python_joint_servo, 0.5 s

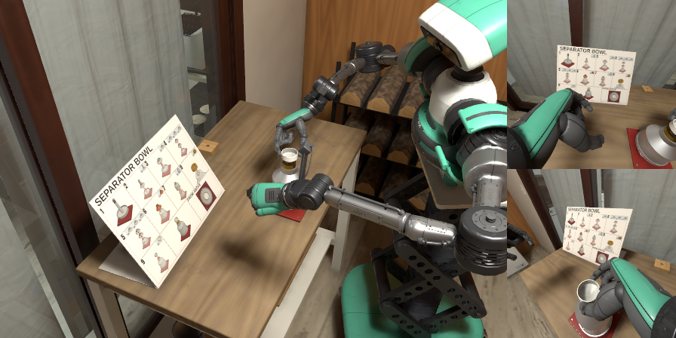R joints 58 57 -62 126 48 -48 86, 464 -31 997, 0 67 -74, 100 -1 0, 28, tips 15 17 124, 15 75 125, 6 44 66, -10 41 59, -22 41 53. L joints 111 77 -111 112 99 -32 45, 521 207 1035, 1 -64 -77, -100 -2 0, 34, tips 15 -13 125, 15 -80 125, 6 -44 74, -10 -40 66, -21 -39 60. Torso joints 277. Base. Camera 493 1097 1846, 5 -78 -63, -100 -6 -2
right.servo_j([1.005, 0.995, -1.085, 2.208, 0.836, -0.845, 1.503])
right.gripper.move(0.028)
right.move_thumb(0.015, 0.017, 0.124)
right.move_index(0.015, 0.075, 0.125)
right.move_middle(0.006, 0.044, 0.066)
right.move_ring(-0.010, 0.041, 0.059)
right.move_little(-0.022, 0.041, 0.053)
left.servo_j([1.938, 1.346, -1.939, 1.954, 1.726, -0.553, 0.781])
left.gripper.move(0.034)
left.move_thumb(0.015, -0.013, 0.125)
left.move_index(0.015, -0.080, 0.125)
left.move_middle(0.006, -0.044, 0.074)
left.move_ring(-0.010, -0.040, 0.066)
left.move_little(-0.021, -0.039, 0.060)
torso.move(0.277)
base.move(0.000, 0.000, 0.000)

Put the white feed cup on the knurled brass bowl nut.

right.servo_j([0.995, 0.995, -1.088, 2.207, 0.823, -0.838, 1.506])
right.gripper.move(0.033)
right.move_thumb(0.015, 0.013, 0.124)
right.move_index(0.015, 0.078, 0.125)
right.move_middle(0.006, 0.045, 0.066)
right.move_little(-0.021, 0.040, 0.053)
left.move_thumb(0.015, -0.013, 0.124)
left.move_index(0.015, -0.081, 0.125)
left.move_little(-0.021, -0.039, 0.059)
